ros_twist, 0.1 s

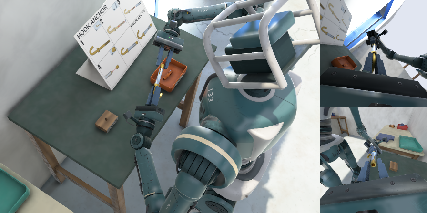R 383 -136 1020, -29 91 -29, 87 38 31, 23. L 350 -41 988, 29 -91 28, -78 -5 62, 9. Base. Camera 7 586 2043, 24 -46 -85, -84 -53 6

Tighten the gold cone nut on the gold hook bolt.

right_twist: {linear: {x: 0.001, y: -0.004, z: -0.002}, angular: {x: 0.69, y: -1.97, z: 0.62}}
right_gripper: {position: 0.023}
left_twist: {linear: {x: -0.005, y: 0.001, z: 0.008}, angular: {x: -0.66, y: 2.01, z: -0.62}}
left_gripper: {position: 0.000}
cmd_vel: {linear: {x: 0.000, y: 0.000}, angular: {z: 0.00}}
